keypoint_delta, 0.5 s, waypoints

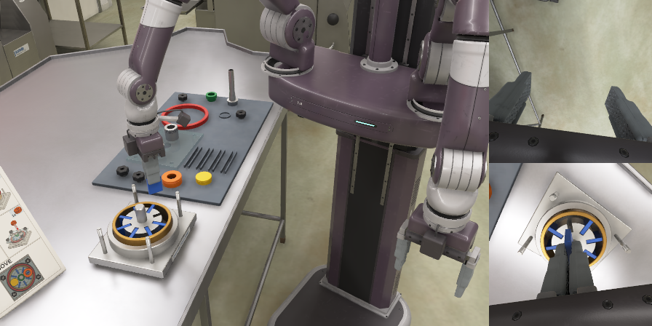R -232 641 897, 0 100 0, 48 0 -88, 7. L 298 639 583, 0 100 1, 79 0 -61, 94. Base. Camera 1630, -2 56 83, 100 3 0

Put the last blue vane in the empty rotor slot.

R501499504502501493496501505 L500498504500500499500501499 B498499500
